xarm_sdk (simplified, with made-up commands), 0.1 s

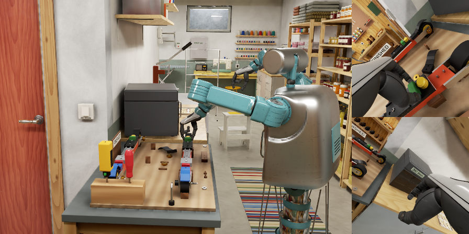R 460 -308 1218, 17 5 -98, 95 26 18, 21, tips 15 22 125, 15 72 126, 6 44 74. L 529 131 1000, 0 0 -100, -86 -50 0, 15, tips 14 -25 124, 15 -65 125, 6 -45 62. Base. Camera -410 1676 1495, 54 -82 -21, -84 -55 1
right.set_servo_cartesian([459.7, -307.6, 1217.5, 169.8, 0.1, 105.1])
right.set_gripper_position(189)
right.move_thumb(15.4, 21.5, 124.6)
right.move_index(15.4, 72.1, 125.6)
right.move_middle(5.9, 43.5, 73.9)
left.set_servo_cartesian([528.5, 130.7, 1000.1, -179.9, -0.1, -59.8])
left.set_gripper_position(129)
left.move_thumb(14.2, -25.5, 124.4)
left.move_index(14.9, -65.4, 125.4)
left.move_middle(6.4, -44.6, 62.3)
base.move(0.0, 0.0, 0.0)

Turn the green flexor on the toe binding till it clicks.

right.set_servo_cartesian([459.5, -307.7, 1217.5, 169.8, 0.1, 105.1])
right.set_gripper_position(191)
right.move_thumb(15.6, 21.3, 124.6)
right.move_index(15.3, 71.9, 125.6)
right.move_middle(5.7, 43.8, 73.6)
left.set_servo_cartesian([528.5, 130.7, 998.1, -180.1, -0.1, -59.8])
left.set_gripper_position(3)
left.move_thumb(18.8, -64.4, 108.4)
left.move_index(22.4, -28.1, 107.6)
left.move_middle(6.4, -44.6, 62.2)
base.move(0.3, -0.1, 0.0)
